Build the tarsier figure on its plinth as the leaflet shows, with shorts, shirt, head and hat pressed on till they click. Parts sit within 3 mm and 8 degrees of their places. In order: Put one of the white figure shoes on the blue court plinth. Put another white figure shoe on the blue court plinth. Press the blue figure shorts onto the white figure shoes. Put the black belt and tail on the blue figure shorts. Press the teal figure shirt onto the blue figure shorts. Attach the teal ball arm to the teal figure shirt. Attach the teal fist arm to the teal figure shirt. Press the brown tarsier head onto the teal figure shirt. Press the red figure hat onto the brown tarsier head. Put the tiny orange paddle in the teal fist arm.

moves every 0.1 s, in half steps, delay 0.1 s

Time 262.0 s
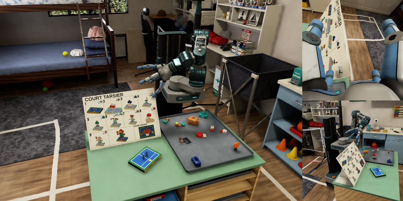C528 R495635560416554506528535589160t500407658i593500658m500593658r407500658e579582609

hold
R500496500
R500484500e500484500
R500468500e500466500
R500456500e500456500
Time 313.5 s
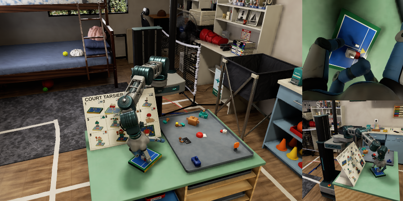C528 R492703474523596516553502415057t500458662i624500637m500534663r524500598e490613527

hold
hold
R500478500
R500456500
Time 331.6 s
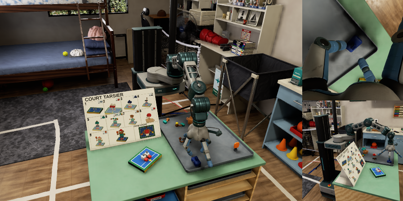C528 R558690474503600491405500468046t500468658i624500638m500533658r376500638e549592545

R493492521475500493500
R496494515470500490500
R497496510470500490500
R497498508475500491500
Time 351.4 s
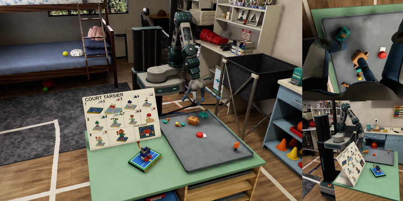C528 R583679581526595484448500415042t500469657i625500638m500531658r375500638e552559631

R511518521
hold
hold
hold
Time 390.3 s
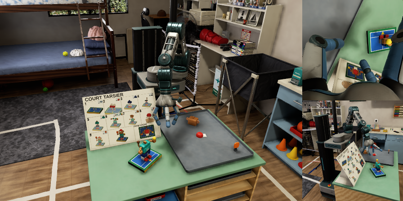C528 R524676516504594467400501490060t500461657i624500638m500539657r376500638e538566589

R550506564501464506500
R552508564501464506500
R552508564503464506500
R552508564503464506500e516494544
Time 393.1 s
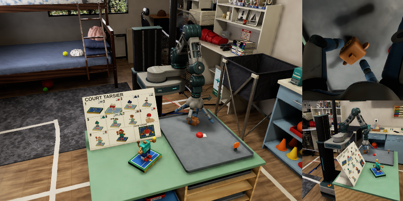C528 R569701561500600500447500415060t500461657i624500638m500539657r376500638e561573595

R498500500500500500500
hold
R500500500t500504500m500495500
R500504500
R500506500t500504500
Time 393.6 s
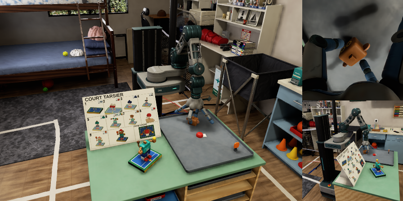C528 R569702561500600500447500415056t500463657i624500638m500537657r376500638e561573594

R500504500t500504500m500495500
Rt500504500m500495500
Rt500504500
Rt500504500m500495500
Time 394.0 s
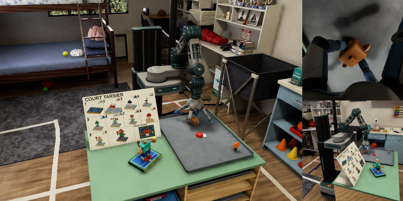C528 R569702561500600500447500415045t500468657i624500638m500531657r376500638e561574594

Rt500499500m500499500
R500496500t500508497i498500501m500486495r501500501
R500478500t500517492i495500504m500473486r504500504
R496456497498500498500t500524488i493500506m500464479r507500506
R482436482493506495500i493500505r507500506
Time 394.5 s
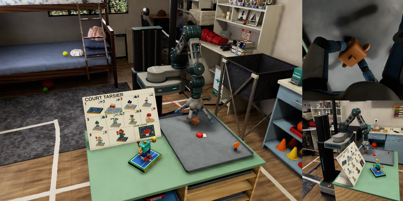C528 R569699561500600500447500415040t500470656i621500640m500529657r378500640e560571597

R468424466487514490500i493500505r507500506
R451428450482524486500t500522490i493500505r507500505
R440438439480534484500i493500505r507500505
R435450428480540484500i493500505r506500504
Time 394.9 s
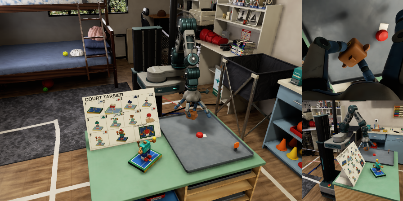C528 R561684553507599488436496423039t500470656i613500647m500529657r387500647e552562605

R430458424482544486500i493500504r507500504
R430464424486546488500i493500504r506500504e470498490
R428468422489548489500i492500504r506500503e473504481
R428472420493548491500r505500503e476508469
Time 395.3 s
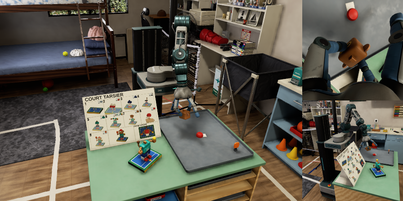C528 R546675536510596473414495449039t500470656i605500652m500529657r394500652e545562603

R427476418497548490500i495500503
R427478418499548490500i496500502r504500502
R428480420499550490500
R427482418499550490500
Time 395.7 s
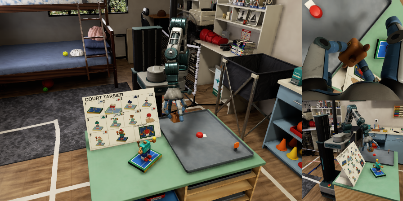C528 R530670519507595468401501483039t500470656i599500655m500529657r399500655e540564592

R427484418499550492500
R427488418503548492500r502500501
R427490416509548491500
R425492415515548492500
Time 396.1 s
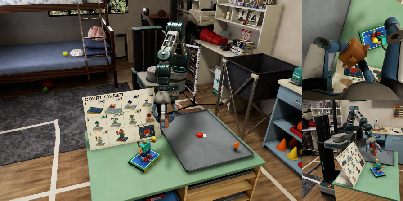C528 R514667501501595469402508520039t500470656i598500655m500529657r401500655e533569577

R425494415521548491500
R429498416529544492500
R432506422533538494500e438574377
R450516442528524497500
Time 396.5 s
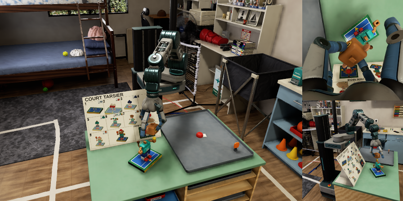C528 R499666484499599488416506554039t500470656i598500655m500529657r402500656e521581552

R472522467518512498500
R488514487
R496506497
hold
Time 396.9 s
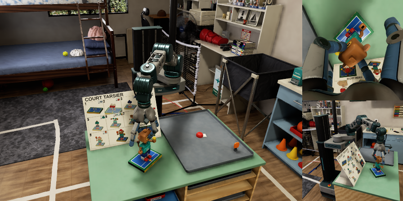C528 R493670478501600500421500561039t500470656i598500655m500529657r402500656e516587544

hold
R500502500500500502500
R500506500
R502508498
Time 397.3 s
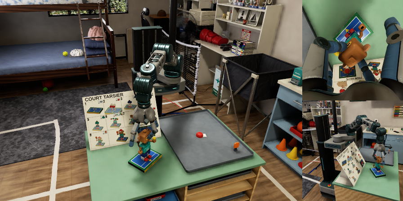C528 R493670478500600500421500561039t500470656i598500655m500529657r402500656e517587544

R500510500500500502500
R500510500
R500510500
R500506500
